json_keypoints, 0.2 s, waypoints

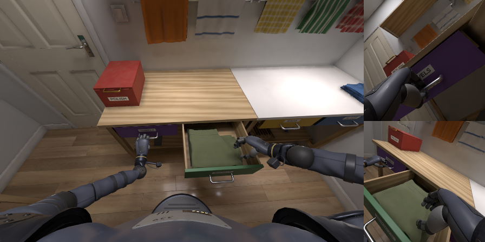R 371 -279 177, 2 30 -95, 92 37 13, 36, tips 15 22 124, 21 72 125, 4 72 125, -12 72 122, -27 75 109. L 529 222 26, 81 4 -58, -58 -2 -81, 0, tips 15 -41 122, 18 -54 125, 4 -54 124, -12 -56 122, -28 -58 109. Base. Head 0 52. Camera 128 0 728, 61 0 -79, 0 -100 0
{"right": {"points": [369.3, -315.0, 291.2, 345.8, -289.2, 173.0, 397.0, -268.8, 180.4], "thumb": [14.9, 21.5, 124.5], "index": [20.8, 71.7, 125.0], "middle": [4.0, 72.4, 125.3], "ring": [-12.1, 72.4, 122.0], "little": [-27.4, 74.6, 109.1]}, "left": {"points": [431.5, 216.4, 95.2, 523.4, 221.6, 17.5, 535.0, 222.1, 33.8], "thumb": [15.4, -41.2, 121.9], "index": [17.8, -54.2, 124.7], "middle": [4.2, -54.1, 123.9], "ring": [-12.5, -55.6, 121.9], "little": [-28.4, -57.6, 109.5]}, "base": [0.0, 0.0, 0.000], "head": [0.001, 0.908]}

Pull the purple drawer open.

{"right": {"points": [367.9, -315.2, 291.8, 344.5, -289.3, 173.6, 395.5, -269.0, 181.0], "thumb": [14.9, 21.8, 124.4], "index": [20.7, 71.8, 125.0], "middle": [4.0, 72.5, 125.3], "ring": [-12.1, 72.5, 122.0], "little": [-27.4, 74.8, 109.1]}, "left": {"points": [407.6, 215.8, 96.0, 499.5, 220.4, 18.4, 511.1, 221.0, 34.7], "thumb": [19.0, -67.7, 108.2], "index": [19.8, -35.3, 116.3], "middle": [4.4, -49.3, 121.6], "ring": [-11.5, -51.1, 119.8], "little": [-27.0, -54.6, 108.6]}, "base": [-0.2, 0.0, 0.000]}
